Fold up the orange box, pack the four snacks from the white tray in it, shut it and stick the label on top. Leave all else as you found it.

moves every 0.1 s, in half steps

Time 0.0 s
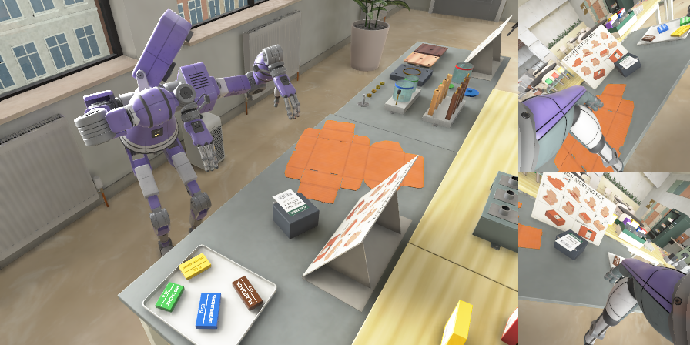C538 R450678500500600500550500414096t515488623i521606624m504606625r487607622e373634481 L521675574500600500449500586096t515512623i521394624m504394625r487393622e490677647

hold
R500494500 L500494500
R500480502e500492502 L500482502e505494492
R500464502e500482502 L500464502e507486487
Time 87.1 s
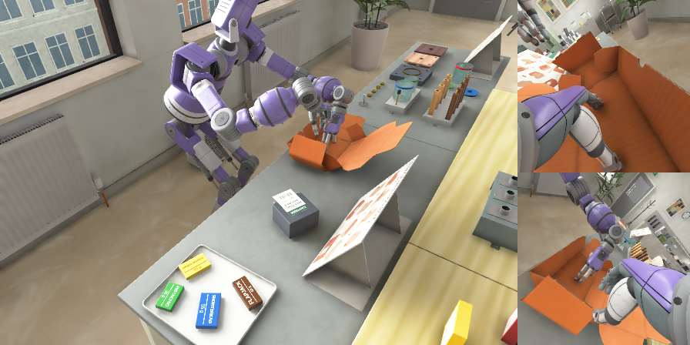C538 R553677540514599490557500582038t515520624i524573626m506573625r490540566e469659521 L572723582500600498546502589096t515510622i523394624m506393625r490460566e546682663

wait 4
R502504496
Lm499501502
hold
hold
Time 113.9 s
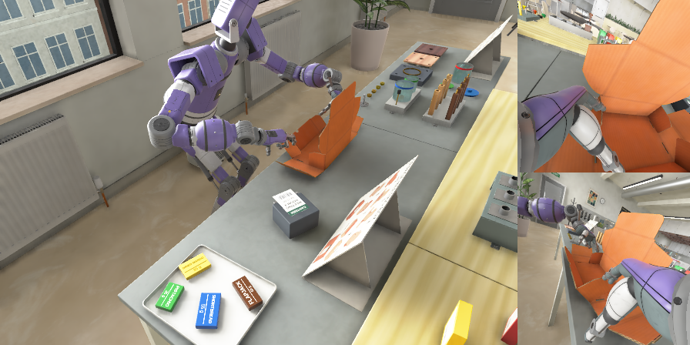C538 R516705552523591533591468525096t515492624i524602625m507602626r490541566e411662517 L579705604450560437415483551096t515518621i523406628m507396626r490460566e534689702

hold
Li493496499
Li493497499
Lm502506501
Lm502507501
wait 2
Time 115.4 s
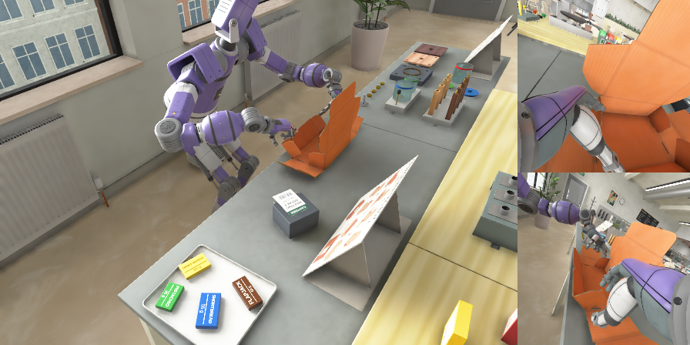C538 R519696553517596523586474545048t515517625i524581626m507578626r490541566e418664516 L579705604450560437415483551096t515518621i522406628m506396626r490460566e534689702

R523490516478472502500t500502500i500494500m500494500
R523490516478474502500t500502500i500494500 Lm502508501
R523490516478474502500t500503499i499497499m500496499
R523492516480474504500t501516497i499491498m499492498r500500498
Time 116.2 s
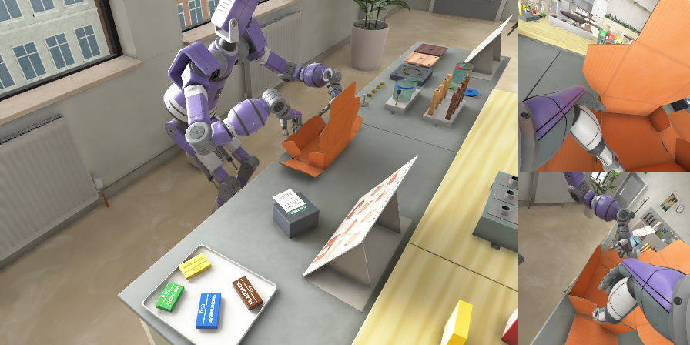C538 R528693559509600497561497579037t515521625i523573626m506572626r490540566e445669517 L579705604450560437416483551096t515518621i522405627m506396626r490460566e534689702

R511518507490488501500m500501500
R506530503496494502500
R502530502
R500522500 Li493495498
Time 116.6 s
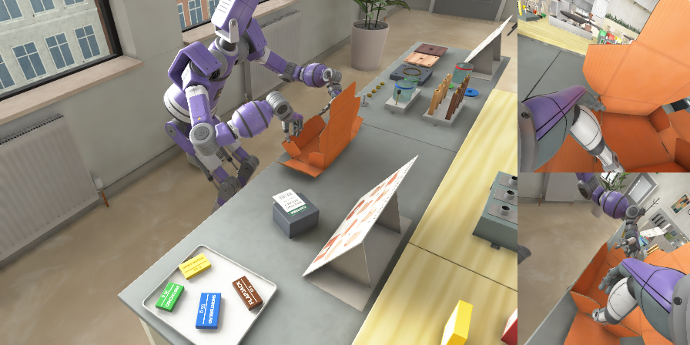C538 R529698560508599494558500582038t515520625i523573625m506573626r490540566e448671518 L579705604450560437415483551096t515518621i523405627m506396626r490460566e534689702

R500512500
Lm501507501
hold
hold
R502508498t500506500i500495500m500494500
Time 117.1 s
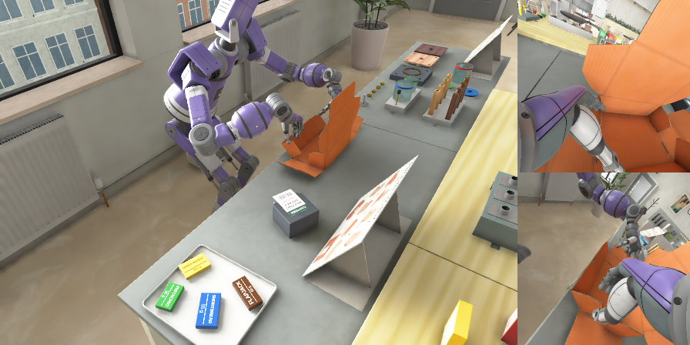C538 R529699560508599494558500582038t515520625i523573625m506573626r490540566e447672518 L579705604450560437416483551096t515518621i522404627m506396626r490460566e534689702

R504516498 Li493496499
R504524498t500506500i500495500m500494500
R506528499498500498500t500505500i500495500m500494500
R504526498t500505500i500495500m500494500
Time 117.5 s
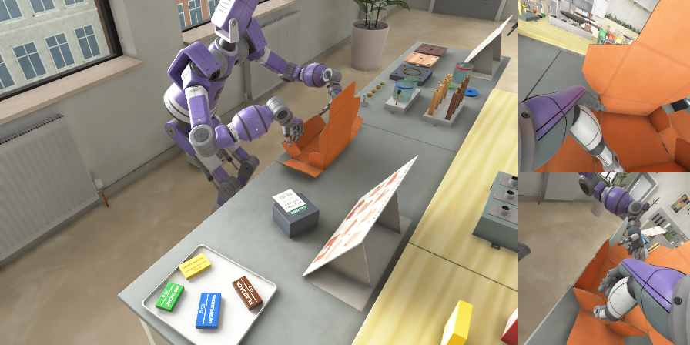C538 R529703560508599494558500582026t515526625i523568625m506567626r490540566e446674519 L579705604450560437416483551096t515518621i522405627m506397625r490460566e534689702

R502522500t500505500i500495500m500494500 Lm501506502
R502514500t500505500i500494500m500494500
R502510500t499505500i500494500m500494500
Rt499505500i500494500m500494500 Lm502505501
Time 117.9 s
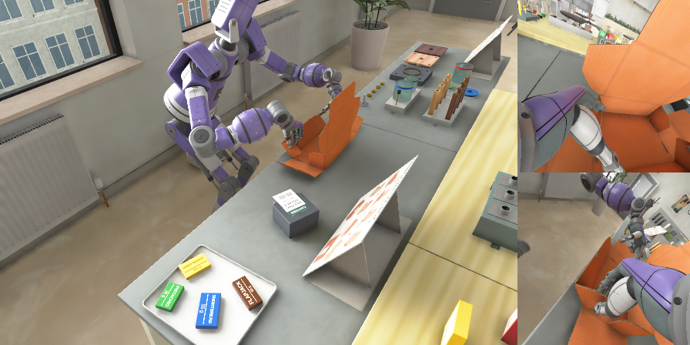C538 R530707560509599493558500582011t515533625i524560626m506558626r490540566e446675519 L579705604450560437416483551096t515518621i522405627m505398626r490460566e534689702

Rt500506500i500494500m500494500 Lm503503501
Rt500506500i500494500m500494500
Rt500506500i500494500 Li493497499m503501501
R502500498t500504498i500498499m500497498
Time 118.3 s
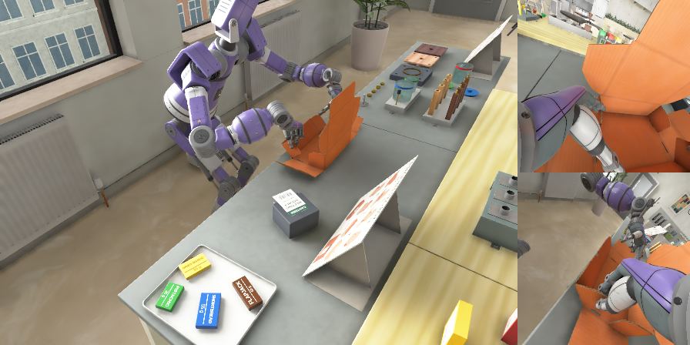C538 R530707560509599493558500582001t515538625i524554626m507553626r490540566e446675519 L579705604450560437416483551096t515518621i523405627m505398626r490460566e534689702

R507502495t501512495i499495497m499494496r500500498 Li493498499m503501500
R517506489500500498500t502520491i498492495m499491494r500500497
R525508486498500498500t502522491i497490496m499490495e514498501 Li493499499m503500500
R532514483496500496500r500500497e518500504 Li493500499
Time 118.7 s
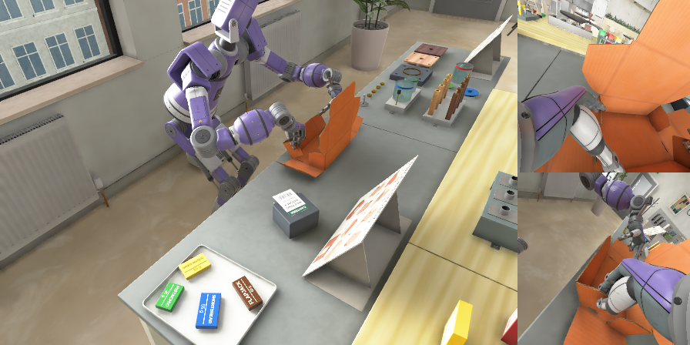C538 R533708558510599493558500582000t515540624i524553625m507552625r490540563e448675520 L579705604450560437416483551096t515518621i523404627m505398626r490460566e534689702

R536522481496500496500i498491497m499489494r500500497e518506506
R534528481496500496500 Li493501500m503500500
R530532483496500496500r500501497 Li493502500m503499500
R521530486
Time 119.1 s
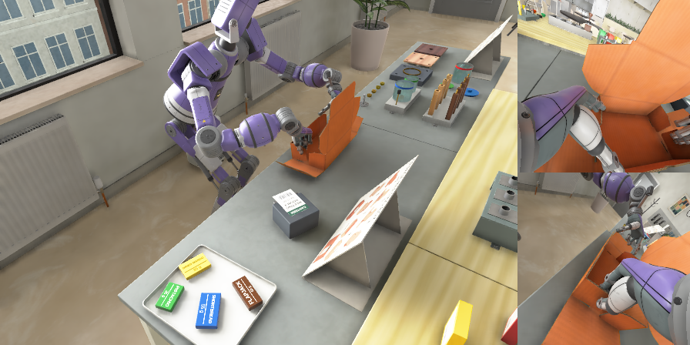C538 R539712554513599491558500582000t515540624i524552625m509553626r490540561e452676521 L579705604450560437416483551096t515518621i523404627m505398626r490460566e534689702

R513522491498500498500 Lm503498500
R507514495t503520492i498493497m496488493r500501497 Li493503500
Lm503497500
Li493505501
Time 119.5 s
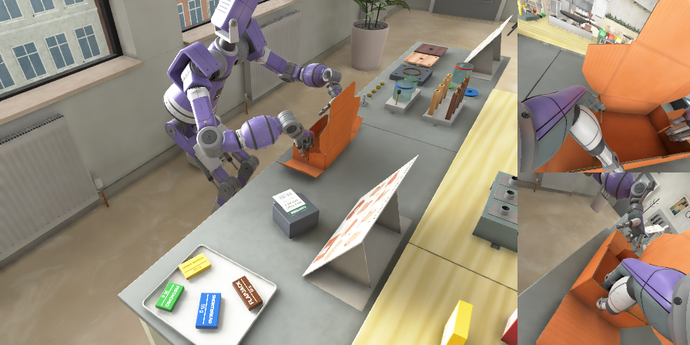C538 R541714553514599490558500582000t515540624i524552625m508553626r490542557e452677522 L579705604450560437416483551096t515518621i523403627m505397626r490460566e534689702

hold
Lt499502499m504497500
Lt499508496
Lm504496499
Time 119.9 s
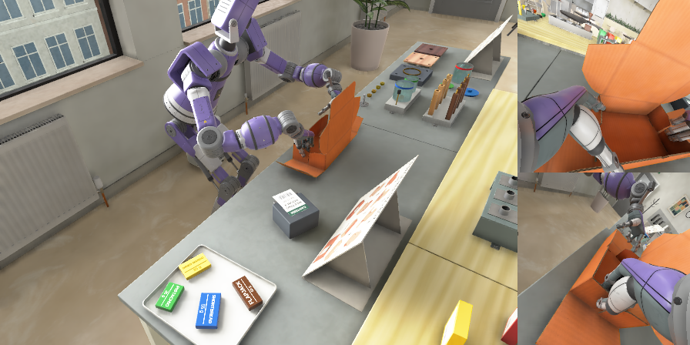C538 R541714553514598490558500582000t515540624i524552625m507553626r490542556e452677522 L579705604450560437416482551096t514520620i523404627m505397626r490460566e535689702

Li492505500
hold
Li493506500m503497500
Li493506501
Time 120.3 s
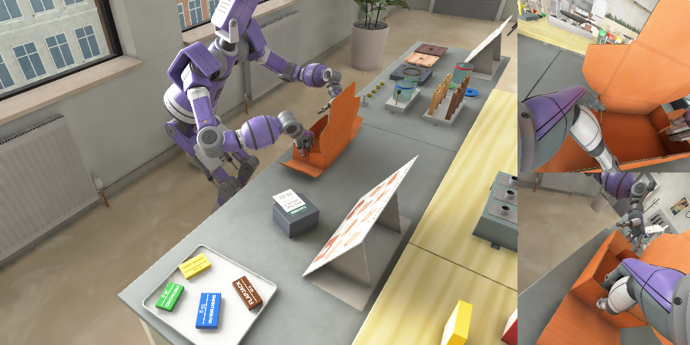C538 R541714553514598490558500582000t515540624i524552625m507553626r490542556e452677522 L579705604450560437416483551096t514526617i522404627m506396625r490460566e535689702

hold
Li493505501
Li493504500
Li493503500
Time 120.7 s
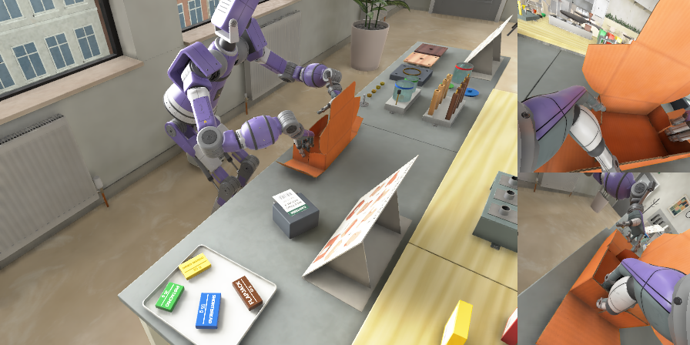C538 R541714553514598490558500582000t515540624i524552625m507553626r490542556e452677522 L579705604450560437416482551096t514526617i522406628m506396625r490460566e535689702

Li493501500m502498501
Lm502499501
Li493500500
L498514500502500502500i493500499m502500500
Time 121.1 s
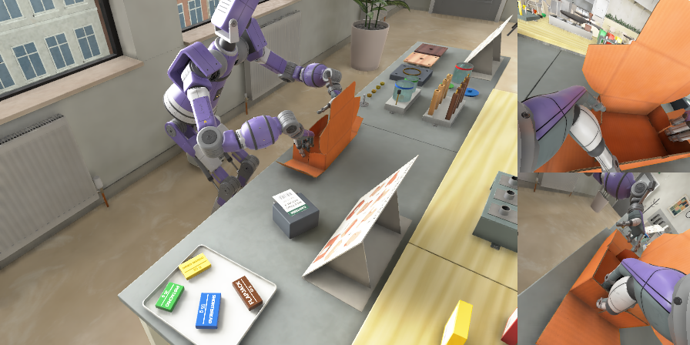C538 R541714553514598490558500582000t515540624i524552625m507553626r490542556e452677522 L579704604450560437416482551096t514526617i522407628m506396626r490460566e535689702

L498516500500500498500
L498518500499502492500i493499499m502501501
L498520500495502490500i494497499
L498520500493502487500
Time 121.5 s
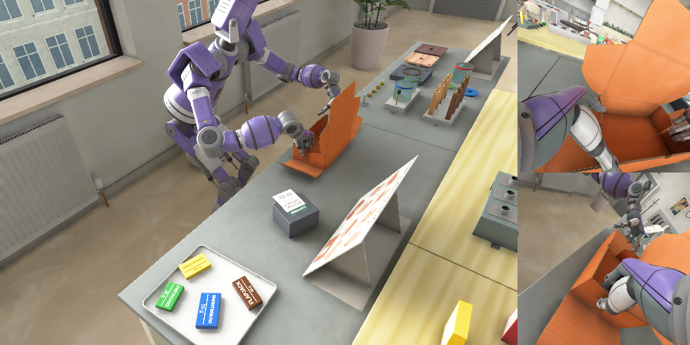C538 R541714553514598490558500582000t515540624i524552625m507553626r490542556e452677522 L579706604455561435414491551096t514526617i522408628m506397626r490460566e532690704

L498520500493500487500
L500518498495500490500m503500500
L502516498499502494500
Ri498494497m498487492r500501499 Li493497499
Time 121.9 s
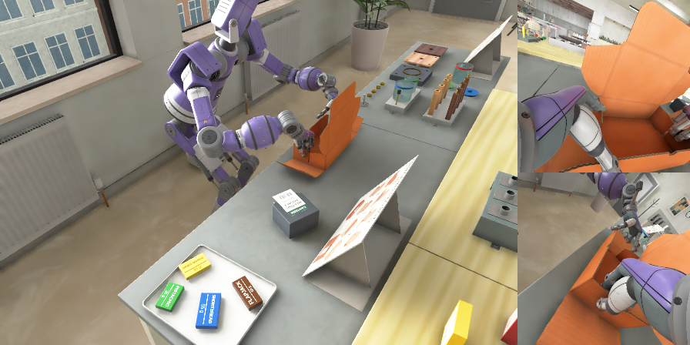C538 R541714553515598490558500582000t515540624i524552625m507553626r490542556e452677522 L579707604461561431414502551096t514526617i522407628m505397626r490460566e529693705

Lm503501500
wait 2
Lm503502501
hold
Lm503503501
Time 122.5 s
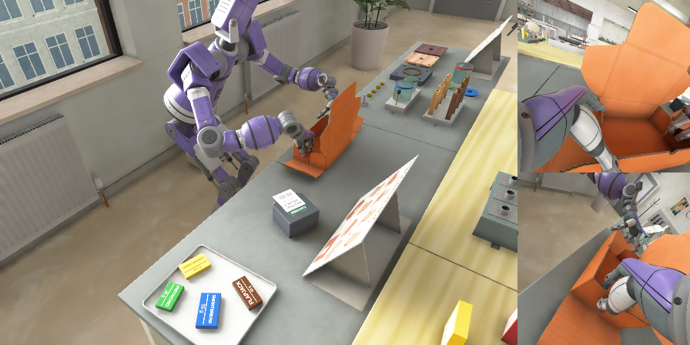C538 R541714553514598490557500582000t514540624i523552624m501552625r490543555e452677522 L579707604461561431414503551096t514526617i522406628m505397626r490460566e529693705

Re499518512 Li493497499
Re500534522
Re502542528
Re504542528
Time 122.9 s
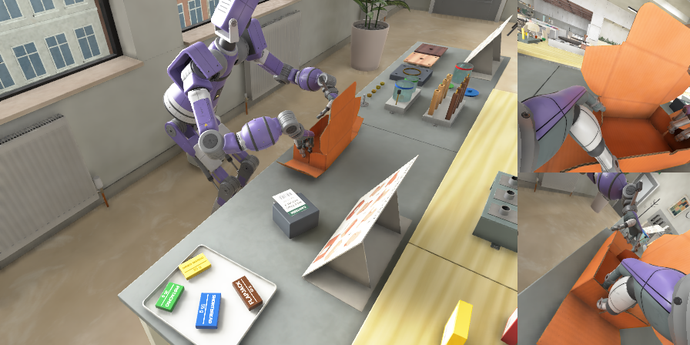C538 R541714553515598490557500582000t514540624i523552624m501552625r490543555e453683525 L579707604461561431414503551096t514526617i522406628m505397626r490460566e529693705

hold
Re501516512
hold
Li493496499m503504501
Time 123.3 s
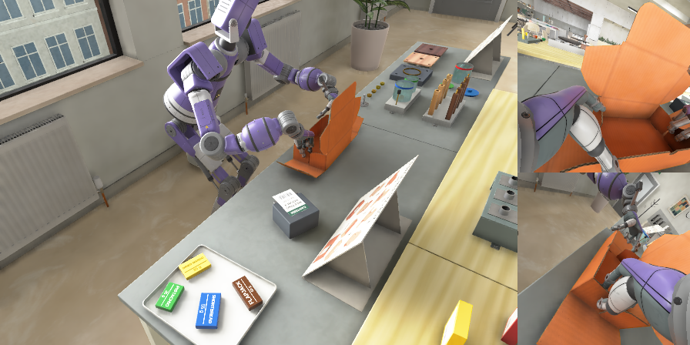C538 R541714553515598490557500582000t514540624i523552624m501552625r490543555e453686528 L579707604461561431414503551096t514526617i522407628m505397626r490460566e529693705

Rt503520492m504486492
Li495496499m502504501
Rt501509497i499497499m503493496 Li498498499m501502500
Rt501500500i500501500m500501500 L498510500i500499500m500499500
R502504496t500499500 L496510500m500499500
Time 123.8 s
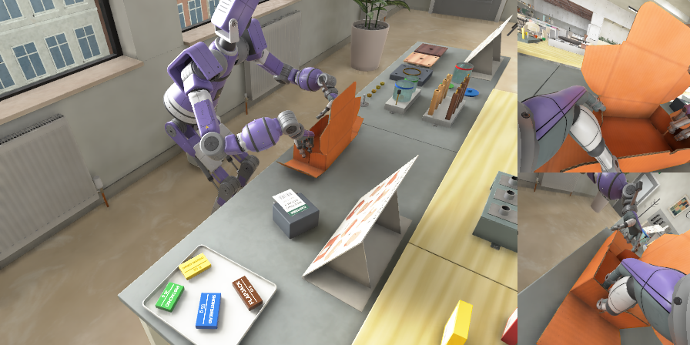C538 R542715553514598490557500582000t514538624i523553624m502553625r490543555e454686528 L579707604461561431414503551096t514526617i523405627m506396626r490460566e529693705

R500502496t500499500i500502500m499502500 L496510502m499500500
R500498498t500498500i500502500m499502500 L496508502502500502500m500501500
R500496498t500497500i500504500m499504500r500499501 L496506504
R502488498t501491500i501510501m501510501r500499505 Li497502500
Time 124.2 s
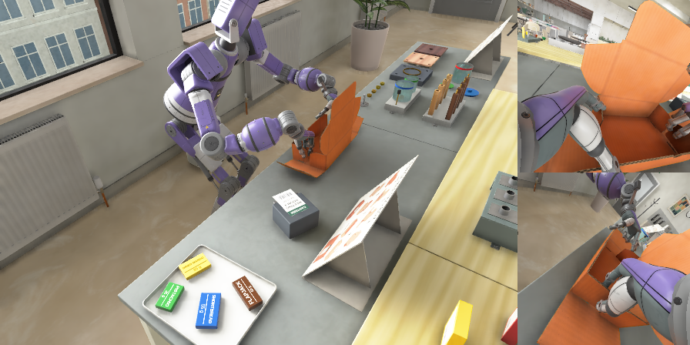C538 R542714552514598490558500582006t514535624i523556624m501557625r490543556e454686528 L578708605461561431414502551096t514527616i524404627m505397626r490460566e528693706

R502478498t501486500i501515501m502515500r500497506
R500464500t501483500i500519501m503518500r500497507 Li497503500
R498452500t500482500i500519500m502519500r500499505 Lt500499501i496502501
R494452495504506500500t500482500i500519500m503519500r500500504
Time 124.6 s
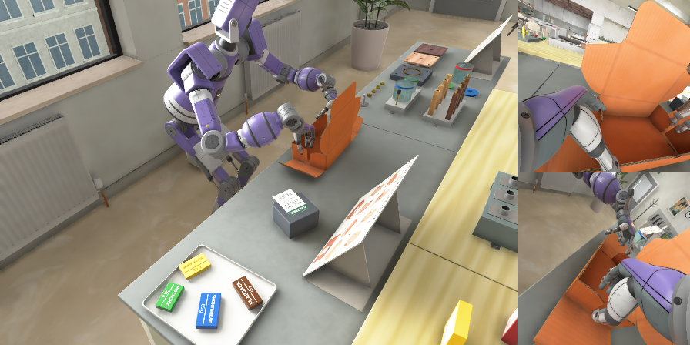C538 R542705552514598490558500581047t515516625i524578625m504578626r490540564e455683527 L578708605461561431414502551096t514525617i523405627m505396626r490460566e528693706

R487462489510514499500t500481500i500518500m502518500 Lt500498501i496503501
R479476482514520499500t500481500i500518500m502518500r500500502 Lt499501499
R472490475516526499500t500484499m501515499 Lt499502499i496503501
R470496475518530500500i500508500
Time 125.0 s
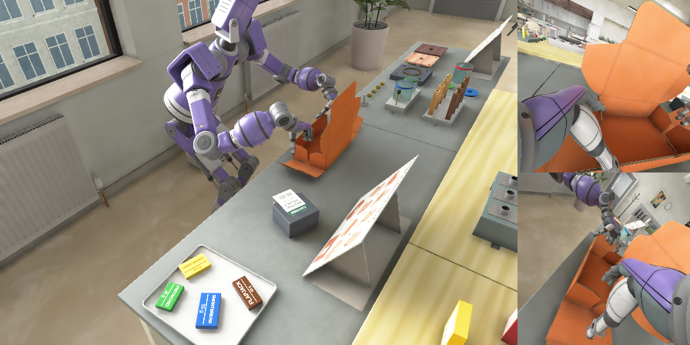C538 R536701548514599498571491570090t515494624i524599626m506600625r490540566e449683524 L578708605461561431414502551096t514526617i523406628m505397626r490460566e528693706

R468496475520532500500i500505500m500505500 Li496503500
R470496475520532500500 Li496502500m502500501
R470496473520532498500 Li496501500
R470496473520530498500 Li496499500
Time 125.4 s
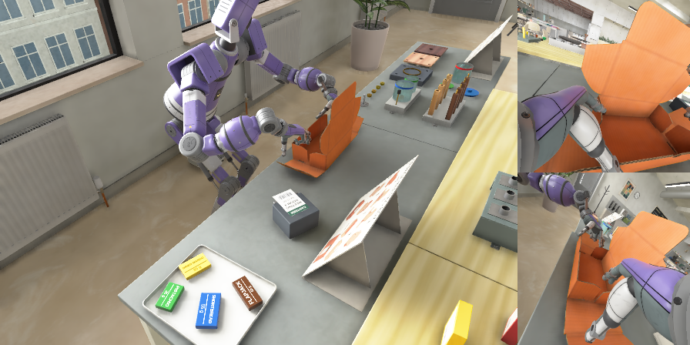C538 R530700543516598510585481549096t515492624i524602626m506603626r490540566e436683523 L578708605461561431414502551096t514525618i522410628m505396627r490460566e528693706

R468496473520530500500 Lt499502498i496496499
R468498473518532500500 Lm502501500
R468498475518532500500 Lt499501499i496496499m502502500
R470500473520530500500 Li496496499
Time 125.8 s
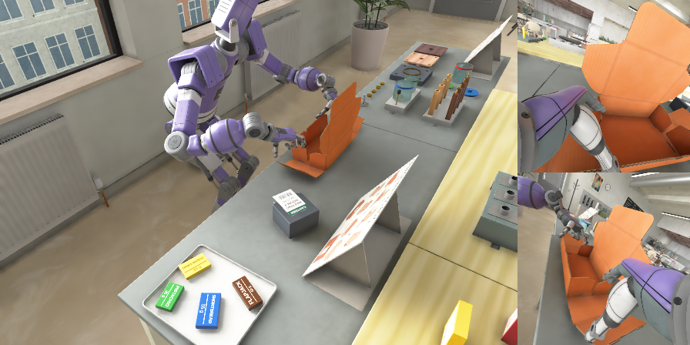C538 R524699539520596518593476527096t515492624i524602626m506603626r490540566e423682524 L578708605461561431414502551096t513528615i521409628m505395626r490460566e528693706

R472502471520530498500 Lt500499501i496496499
R475504470518532498500 Li496495499m503504501
R477508468518532500500 Lt500498501m503505501
R477510468520530500500 Lt500498501m503506501
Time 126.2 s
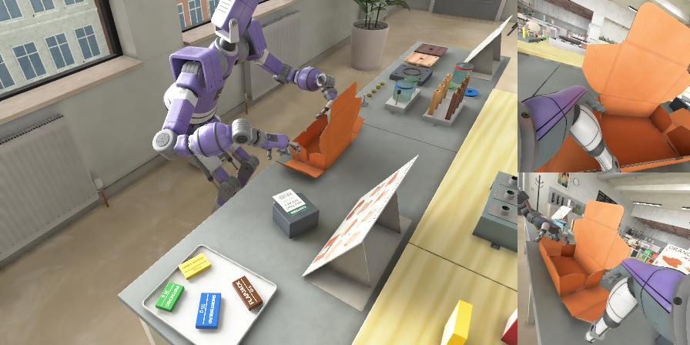C538 R518699532526593527596472501096t515492624i524602626m506603626r490540566e411681526 L578708605461561431414502551096t513528616i521408628m505394626r490460566e528693706

R477512468520530500500 Li497495499
R479512468518530500500 Lt500497502m503507501
R479514468518532500500 Li497494499m503508501
R480518472520532500500
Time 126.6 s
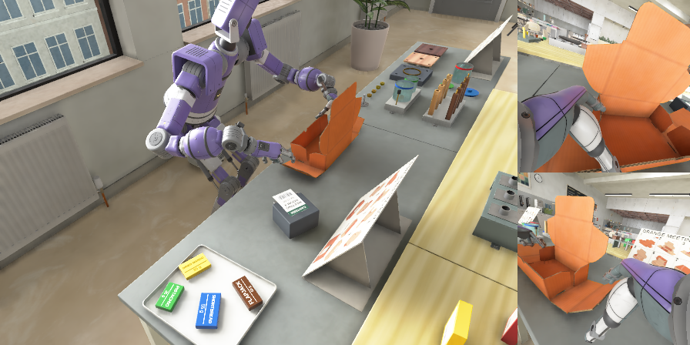C538 R513702525535587534592474471096t515492624i524602626m506603626r490540566e404683531 L578708605461561431414502551096t514527617i521407628m505394626r490460566e528693706

R482524476520532500500 Lm503509501
R484530479518530500500 Lt500498501i496494498
R486532481516530497500 L498506500t500498501i496493498m502510501
R489528483514526499500
